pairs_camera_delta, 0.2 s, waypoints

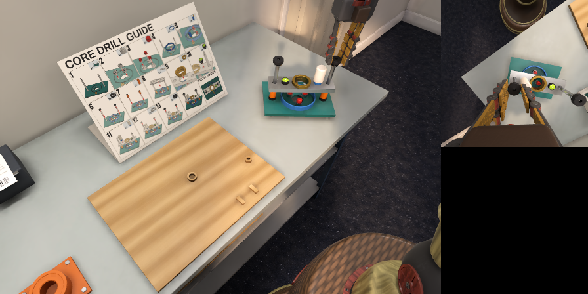R 331 -258 865, 1 62 78, -98 16 -11, 30. Camera 700, -1 -62 -78

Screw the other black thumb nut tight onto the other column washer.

position x=+1 y=-1 z=-2 rotation rx=-0.1 ry=+0.0 rz=+0.0 grip=+13
